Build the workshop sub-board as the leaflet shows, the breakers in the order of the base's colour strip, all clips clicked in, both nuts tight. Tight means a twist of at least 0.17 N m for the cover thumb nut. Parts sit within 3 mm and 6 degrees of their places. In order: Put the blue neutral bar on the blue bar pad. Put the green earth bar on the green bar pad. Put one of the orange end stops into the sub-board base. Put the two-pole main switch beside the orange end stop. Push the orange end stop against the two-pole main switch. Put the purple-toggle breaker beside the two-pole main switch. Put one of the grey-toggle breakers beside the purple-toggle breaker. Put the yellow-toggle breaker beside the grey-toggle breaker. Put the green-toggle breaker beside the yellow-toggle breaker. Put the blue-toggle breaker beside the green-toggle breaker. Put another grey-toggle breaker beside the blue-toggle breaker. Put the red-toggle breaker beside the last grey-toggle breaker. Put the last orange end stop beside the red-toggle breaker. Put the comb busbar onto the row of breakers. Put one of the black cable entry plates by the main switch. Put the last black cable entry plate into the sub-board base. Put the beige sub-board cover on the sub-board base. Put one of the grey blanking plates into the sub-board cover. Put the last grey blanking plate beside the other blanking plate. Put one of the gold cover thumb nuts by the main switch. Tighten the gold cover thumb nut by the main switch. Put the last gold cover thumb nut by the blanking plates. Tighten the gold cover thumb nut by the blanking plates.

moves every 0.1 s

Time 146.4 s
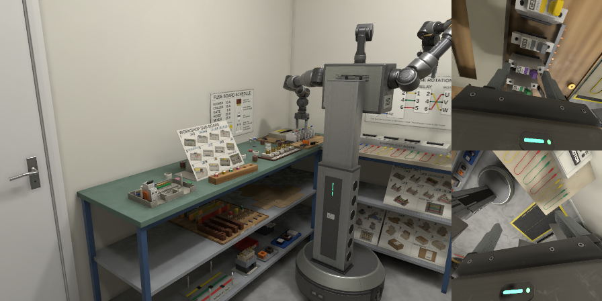C514 R802526784500600500593500536110e807454720 L650635941500600500577500436065e618539897

L500515500e505505501
L499510500e504502501
L500505500
hold
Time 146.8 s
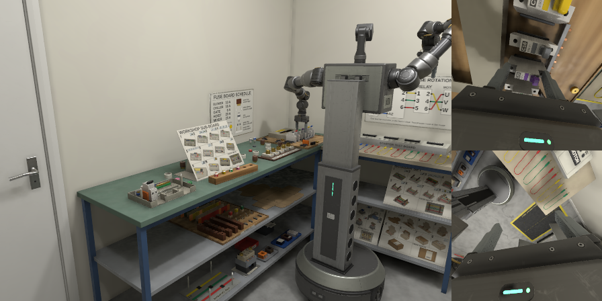C514 R802526784500600500593500536110e807454720 L650640941500600500577500436065e620541898

hold
L500499500500500500460
L500499500500500500460
L500500500500500500460
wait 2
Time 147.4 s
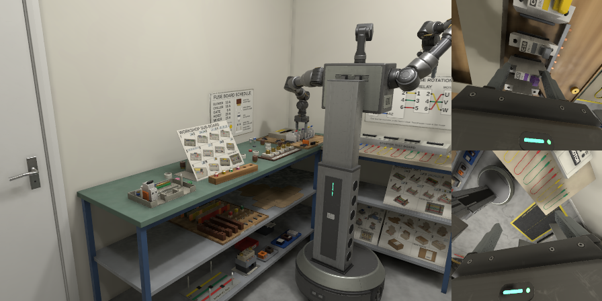C514 R802526784500600500593500536110e807454720 L650640941500600500577500436065e620541898

hold
L500500500500500500460
L500500500500500500460
L500500500500500500490
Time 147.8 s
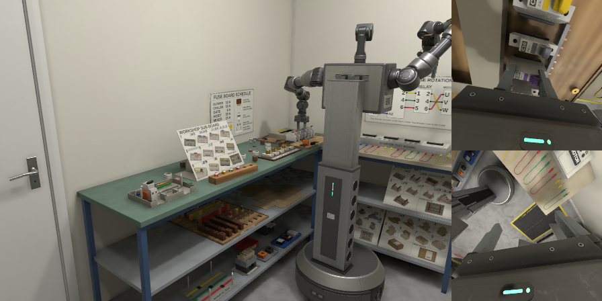C514 R802526784500600500593500536110e807454720 L650640941500600500577500436044e620541898

L500500500500500500490
L500500500500500500490
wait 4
L500492499
L500482499
L500466500500501500500
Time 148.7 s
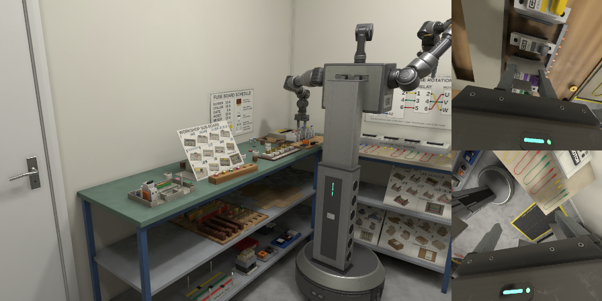C514 R802526784500600500593500536110e807454720 L650636941500600500577500436044e618539897

L500454499
L501444499e488472499
L502444495499501500500e490467499
L509456481499506500500e488470497
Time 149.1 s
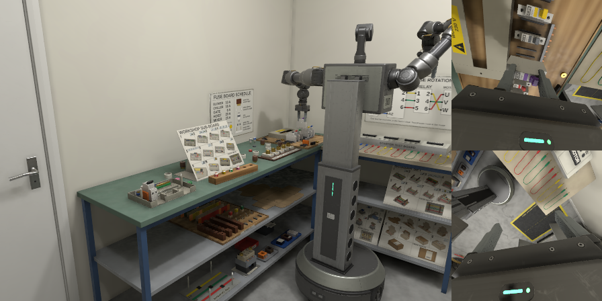C514 R802526784500600500593500536110e807454720 L651615940500600500575500434044e614529897

Re499499500 L516472465500511500500e487474495
L521489452500515501500e489484495
L524496447499516500500e492491497
L525500445499517500500
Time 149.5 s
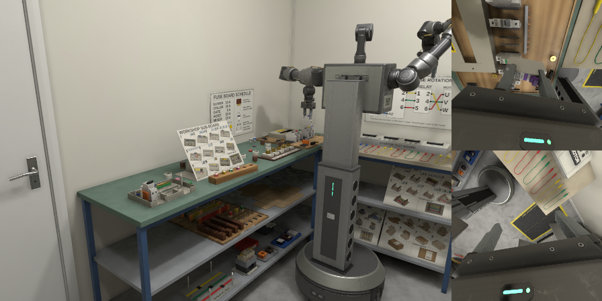C514 R802526784500600500593500536110e806454720 L659610922500600501561500421044e609522895

L526500445499517500500
L526500446499517500500
L526500446499517500500e516494506
L524501449499516500500e520491508
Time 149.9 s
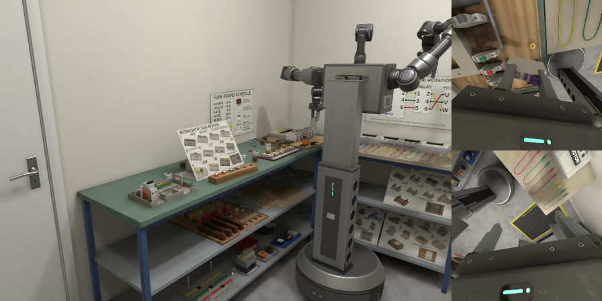C514 R802526784500600500593500536110e806454720 L669610901500600501541501409044e612521896

L520500455499514500500
L515500467499510500500
L509500479499506500500
L505500490
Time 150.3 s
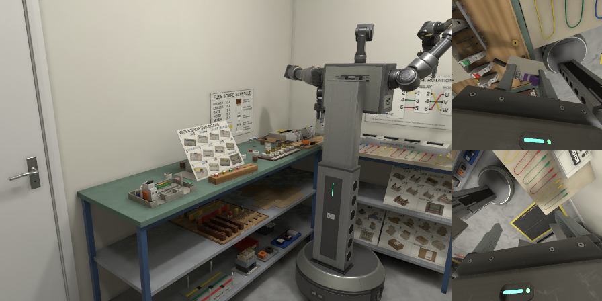C514 R802526784500600500593500536110e806454720 L674610890499600500530500405044e619520899

L502500496500501499500
L500500500
hold
hold
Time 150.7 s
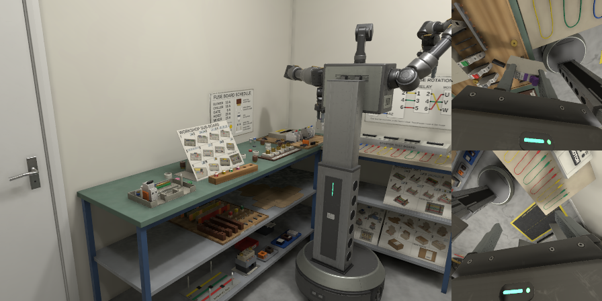C514 R802526784500600500593500536110e806454720 L674610889500600500529500404044e619520899

B499500500
B495500502
B489500504
B483500507
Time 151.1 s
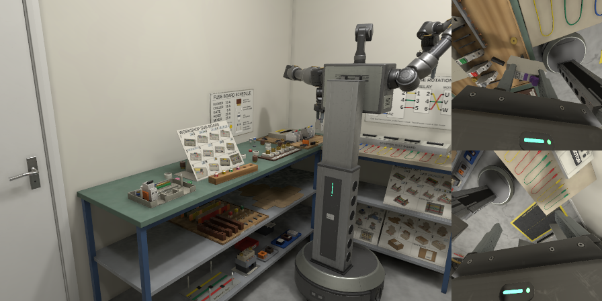C514 R800527783499600499593501537110e805454720 L672611887500600500530500405044e617520897

B477500508
B471500510
B466500512
B460500515
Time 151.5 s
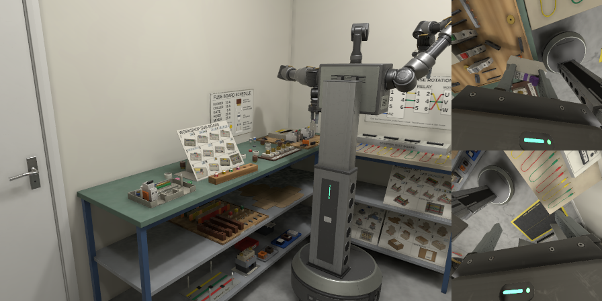C514 R792526778500600500592500539110e799454715 L660610879500600500533500405044e605520887

B455499517
B450499520
B446499521
L498499498 B442499521
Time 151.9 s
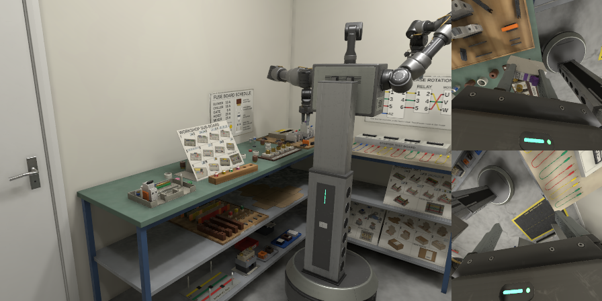C514 R774526768500600500589500545110e787454706 L637610860500600500539500408044e584520867

B439499523
R500500499 B435498526
B431498527
B428498528
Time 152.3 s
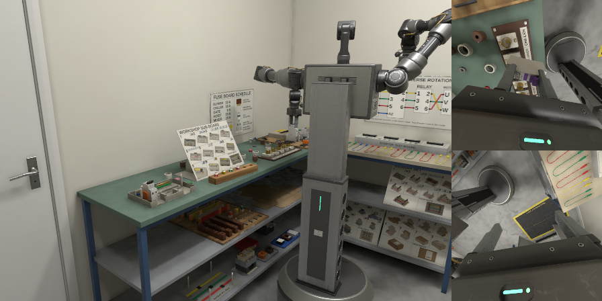C514 R755526754500600499586501552110e773454694 L611611836500600500545500411044e558520839

B426498527
B424498529
B423498529
B422498529
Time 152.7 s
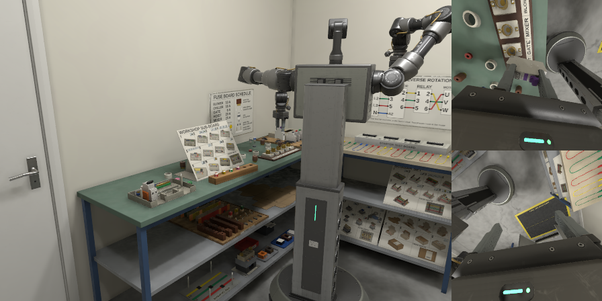C514 R734526736500600500581500559110e757454678 L584610805500600500553500415044e531520805

B422498530
B422498530
B422498530
B423498529
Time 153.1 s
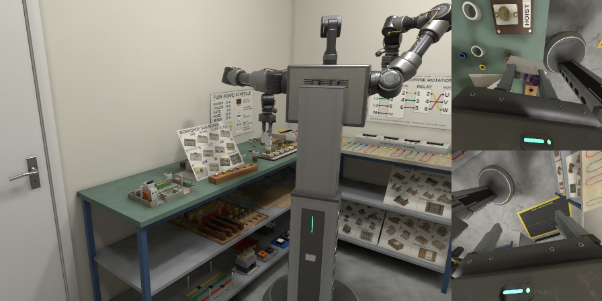C514 R714526716500600500576500565110e742454660 L559610772500600500560500420044e506520768

B424498529
B427498529
B430498527
B432498525
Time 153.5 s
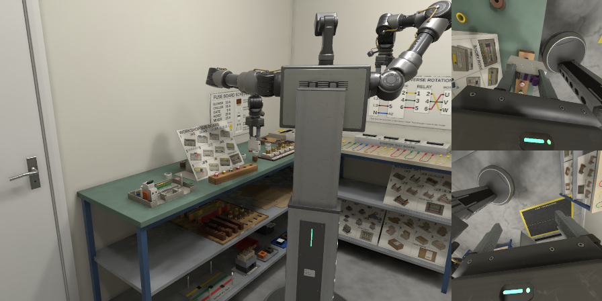C514 R697526695500600500570500571110e729454642 L538610738500600500566500425044e485520729

B436498524
B439498523
B443498521
B447499519
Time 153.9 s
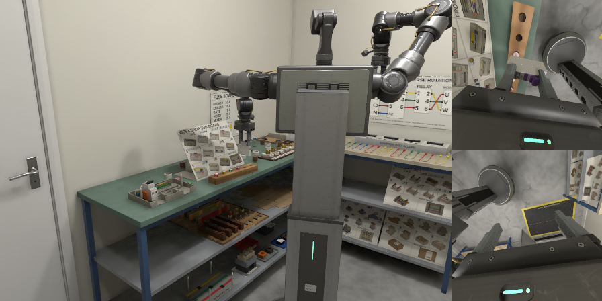C514 R684526678500600500565500576110e720454627 L522610710500600500571500430044e470520696

B452499517
B456499516
B462499515
R501500501 B468499512
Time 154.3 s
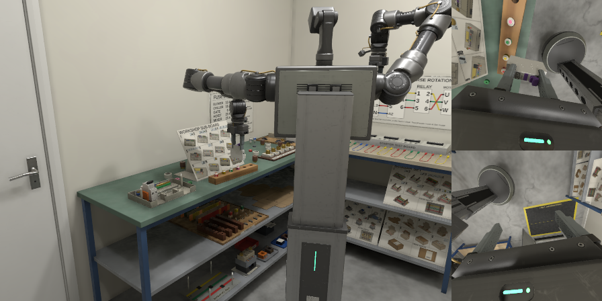C514 R676526665500600500561500579110e714454615 L513610689500600500574500433044e461520672

B473499509
L501500502 B478500507
B484500504
B491500504
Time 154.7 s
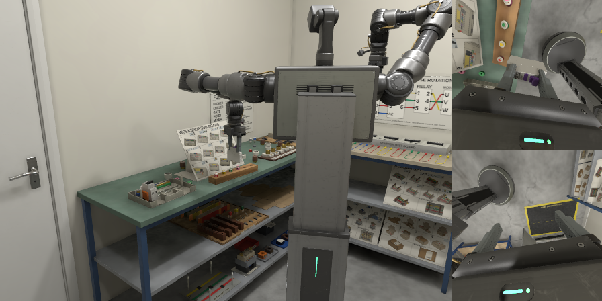C514 R673526659500600500560500580110e711454608 L510610681500600500575500434044e458520660

hold
hold
L499501501 B500500500
L492500495
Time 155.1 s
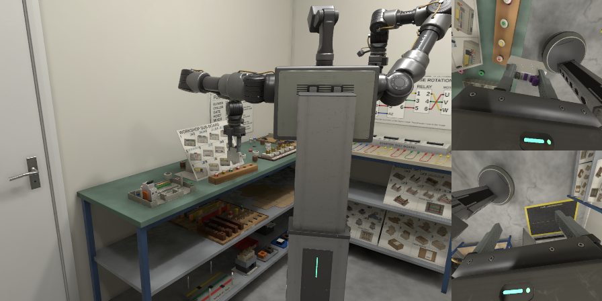C514 R673526659500600500560500580110e711454607 L509610680500600500575500434044e457520659

L483499487
L470498477
L459499471
L452500467
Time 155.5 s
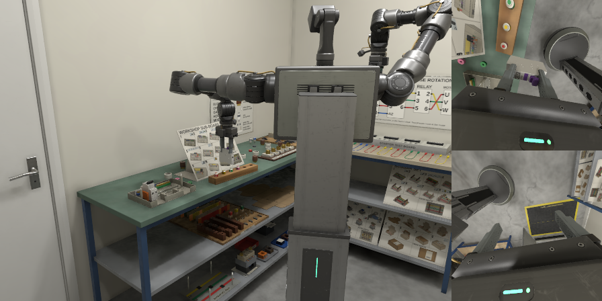C514 R673526658500600500560500580110e711454607 L497610671500600500575500434044e448521647

L451500467
L452500467
L453500467
L453500466
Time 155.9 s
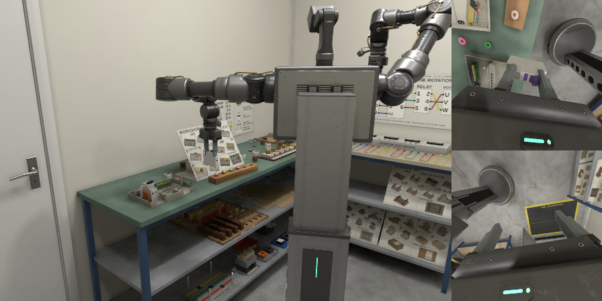C514 R673526658500600500560500580110e711454607 L480610660501600500575500434044e437526621

L453500467e489506435
L452500467e494496440
Re501499501 L451500468e498485445
Re501501501 L450500471500499500500e501477452
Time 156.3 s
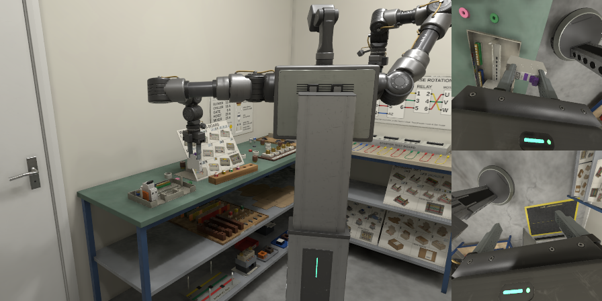C514 R673526658500600500560500580110e711454607 L458611645501600500576500434044e434525596

L449500473e504473461
L447499478500499501500e504469471
L446499481
L444499486
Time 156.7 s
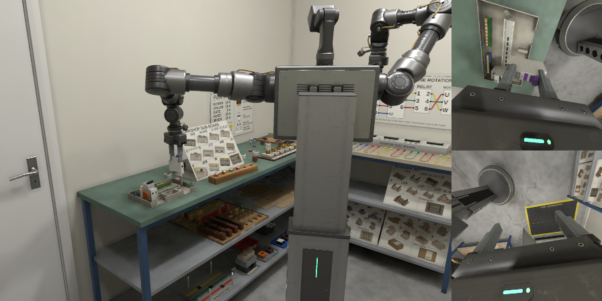C514 R673526658500600500560500580110e711454607 L437610637500600500576500435044e436515584

L444500489
L447500491
L452500491500499500500e500500502
L465500494e499503505
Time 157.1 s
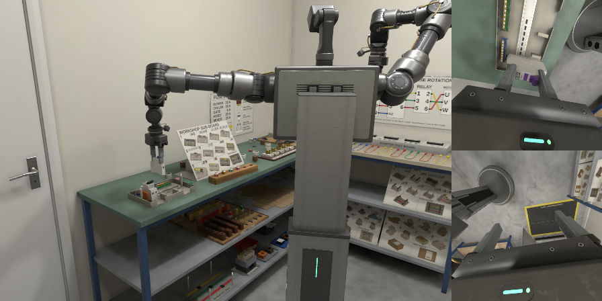C514 R673526658500600500560500580110e711454607 L417611633501600500577499436044e436513582

L478500496
L490499499500500501500
hold
hold
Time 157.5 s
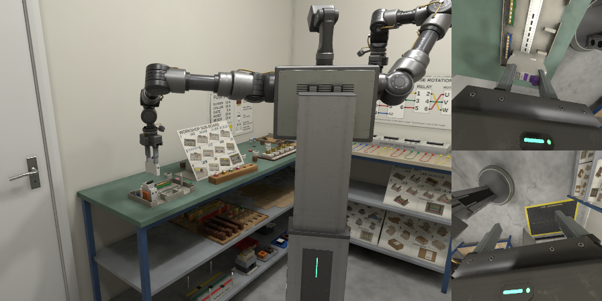C514 R673526658500600500560500580110e711454607 L413611633500600500577500436044e436514583

hold
hold
L500505503
L500512507
L500525509500501500500
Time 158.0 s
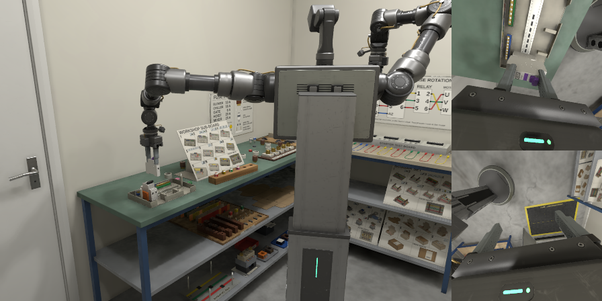C514 R673526658500600500560500580110e711454607 L413613634500600500577500436044e435514585

L499535508
L500541505
L500539502e498515517
L500532500e499514514
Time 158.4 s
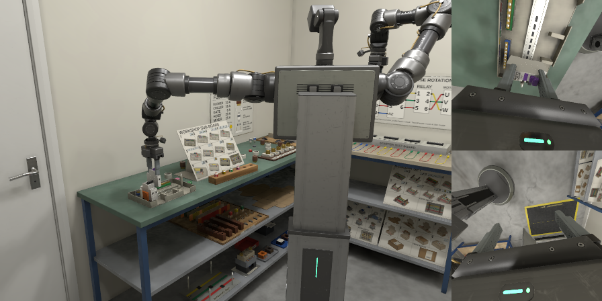C514 R673526658500600500560500580110e711454607 L413628636500600500576500435044e434520593

L500524499
L500517499
L501512500
L501506500
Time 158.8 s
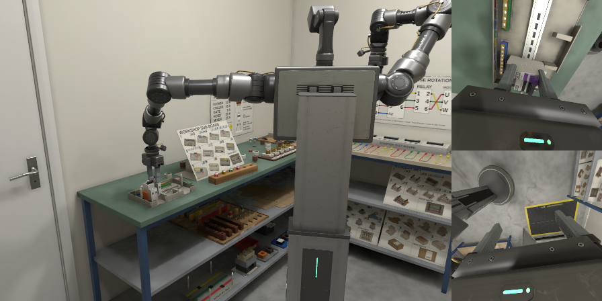C514 R673526658500600500560500580110e711455607 L413635636500600500576500435044e434523597

L500502500
hold
hold
hold
hold
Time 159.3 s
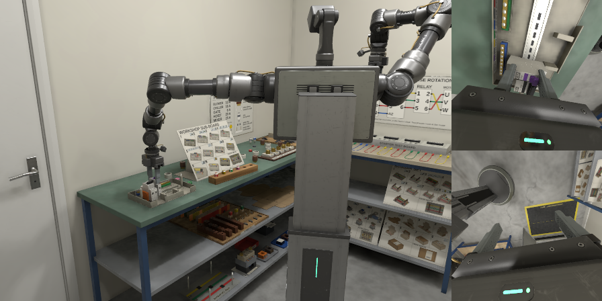C514 R673526658500600500560500580110e711455607 L412637636500600500576500435044e434523598

hold
L501499500
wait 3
L500501497
L499503494
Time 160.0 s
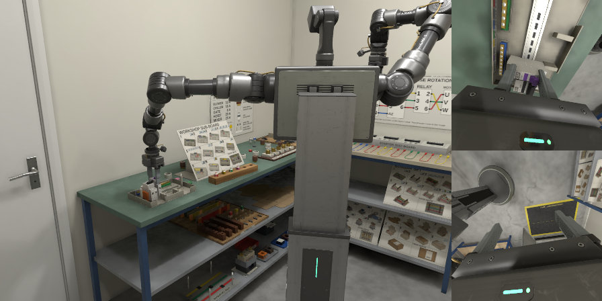C514 R673526658500600500560500580110e711455607 L413637635500600500576500435044e434523597

L499505493
L499507495499501500500
L500510498
L500512500
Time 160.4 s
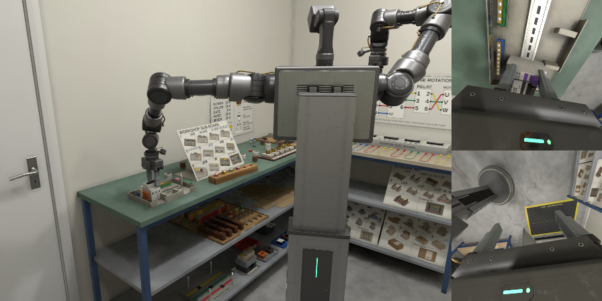C514 R673526658500600500560500580110e711454607 L412640634500600499576500435044e434523599

L501513500
L501516500500500500500
hold
hold
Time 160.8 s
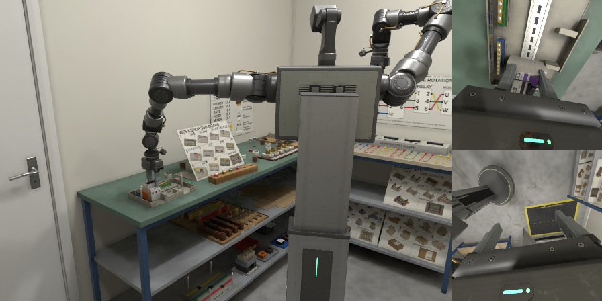C514 R675526658499600500560500580110e711454607 L412640634499600500576501435044e434524600

hold
hold
hold
L501511500
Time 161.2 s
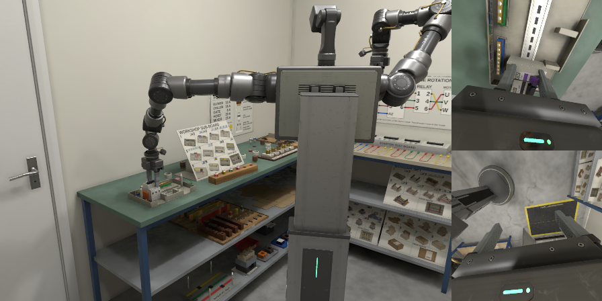C514 R675526658499600500560500580110e711455607 L412640634499600500576501435044e434524600

L501506500
L501501500
L501498500
L501497500
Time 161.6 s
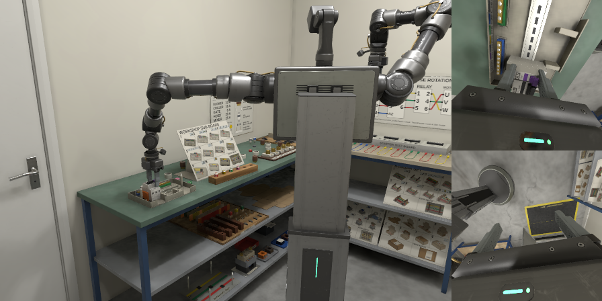C514 R673526658500600500560500580110e711455607 L412640634499600500576501435044e434523598

hold
hold
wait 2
L501498500500500500514
hold
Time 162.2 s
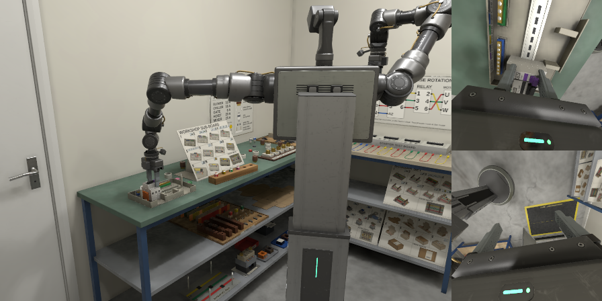C514 R673526658500600500560500580110e711454607 L412640634499600500576500435044e434523598

L500491500
L501480500500500500520
L503467500
L509460503500499500500
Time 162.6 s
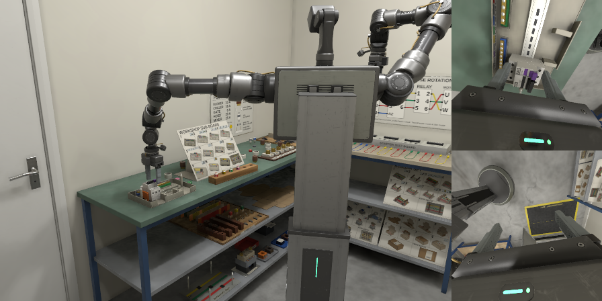C514 R673526658500600500560500580110e711454607 L412633634499600500576501435065e434520594

L524469512499495500500e501493488
L541484522499492500500
L551496528500490499500
L553499529500489499500
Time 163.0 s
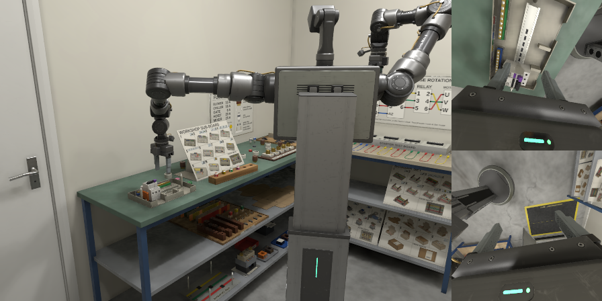C514 R673526658500600500560500580110e711454607 L426624641499600500582501442065e434519592

L554500529500489499500
L554500528500489500500
L554500528500489500500
L553500528500489500500
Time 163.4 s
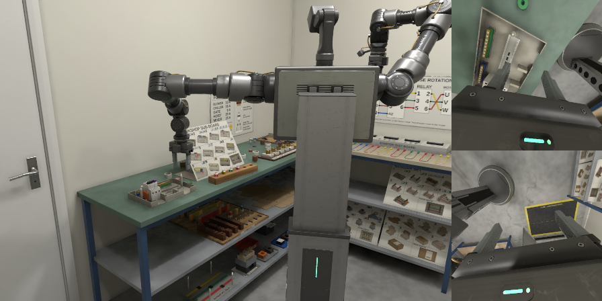C514 R673526658500600500560500580110e711454607 L447624652499600500589501455065e434522603

L553501528500489499500
L553501529500489499500
L552500528500489500500
L552500527500489500500
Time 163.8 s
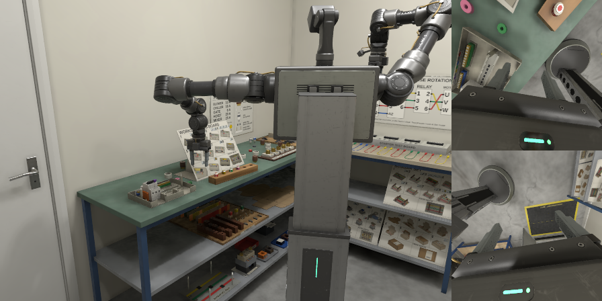C514 R673526658500600500560500580110e711454607 L468624663500600500595500469065e437527620

L549500525500490500500
L545500523500491499500e516509544
L533499518500493500500e514503535
L521499512500495500500e510503522
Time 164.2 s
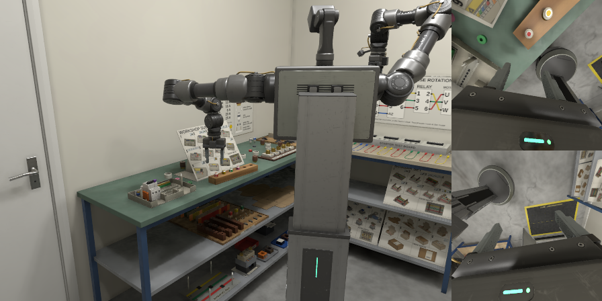C514 R673526658500600500560500580110e711454607 L485624672500600500598500481065e443530637

L510500505e505501511
Le501502502
hold
hold
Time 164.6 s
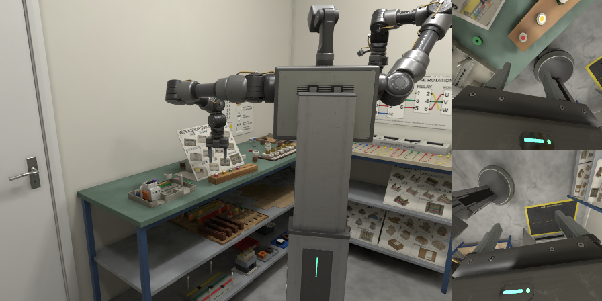C514 R673526658500600500560500580110e711454607 L488624673500600500599500483065e444531639

hold
B502500499
B506500497
B513500495
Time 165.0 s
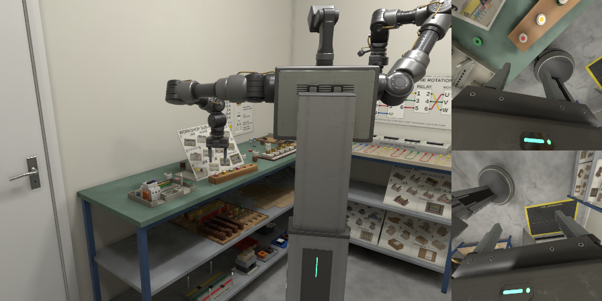C514 R674526658500600500560500580110e711454608 L488624674500600500598500483065e445531641

B520500492
B527500489
B533500486
B540499483
